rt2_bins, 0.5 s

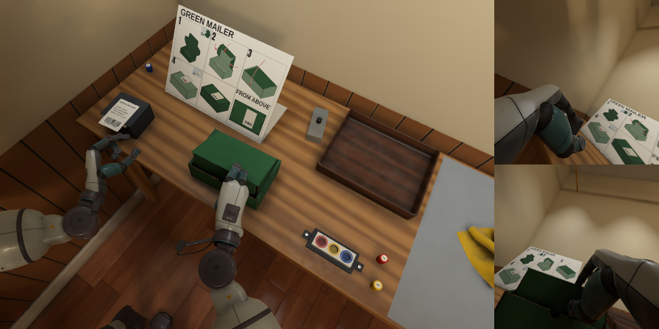R 552 -1 123, 73 40 -56, 60 4 80, 16, tips 22 33 152, 23 84 154, 9 55 83. L 475 332 83, 97 -15 -20, -22 -90 -38, 15, tips 21 -33 153, 23 -83 155, 9 -54 93. Camera 264 -209 832, 42 25 -87, 55 -83 3

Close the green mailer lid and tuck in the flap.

0 128 128 128 128 128 128 253 128 128 128 128 128 128 128 128 128 128 128 128 128 128 128 223 128 128 128 128 128 128 128 128 128
